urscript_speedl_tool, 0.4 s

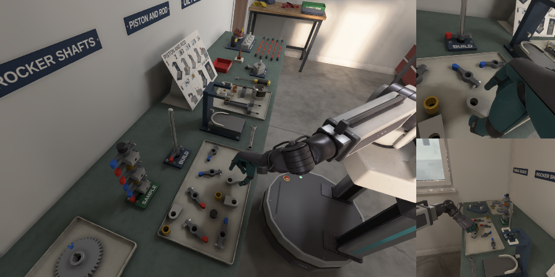R 121 563 368, -33 93 -16, -44 0 90, 30, tips 16 14 122, 15 82 123, 6 36 87, -8 32 78, -18 32 70. Base. Camera 624, 3 72 69, 100 -4 0

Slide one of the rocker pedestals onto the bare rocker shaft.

speedl(in_tool([-0.002, 0.002, 0.003, 0.00, 0.00, 0.01]), a=5)
rq_move(176)
set_thumb([-0.003, 0.002, 0.000])
set_index([0.000, -0.004, 0.000])
set_middle([0.000, 0.000, 0.000])
set_ring([0.000, 0.000, 0.000])
set_little([0.000, 0.000, 0.000])
set_base([0.000, 0.000, 0.000])
